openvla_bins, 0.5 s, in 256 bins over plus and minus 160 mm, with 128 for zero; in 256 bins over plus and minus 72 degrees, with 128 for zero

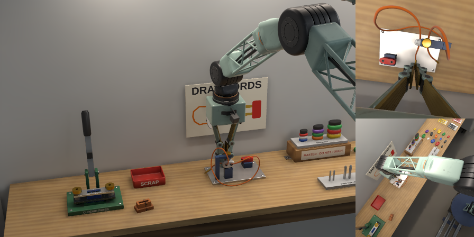R 165 148 2008, 2 89 46, -98 11 -18, 4. Camera 1846, -3 -91 -41

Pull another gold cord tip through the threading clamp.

128 128 128 128 128 128 38
